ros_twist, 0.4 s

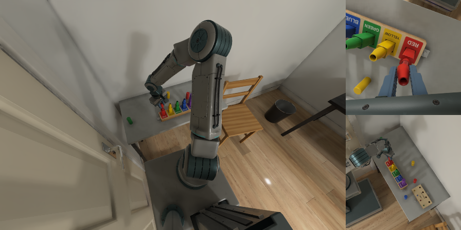R 509 31 140, 8 -16 -98, -47 86 -18, 21. Base. Head -19 55. Camera -9 127 774, 54 -18 -82, -32 -95 0

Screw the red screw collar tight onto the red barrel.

twist: {linear: {x: 0.001, y: 0.000, z: -0.019}, angular: {x: 0.03, y: -0.01, z: 0.00}}
gripper: {position: 0.017}
cmd_vel: {linear: {x: 0.000, y: 0.000}, angular: {z: 0.000}}
head: {pan: 0.00, tilt: 0.00}
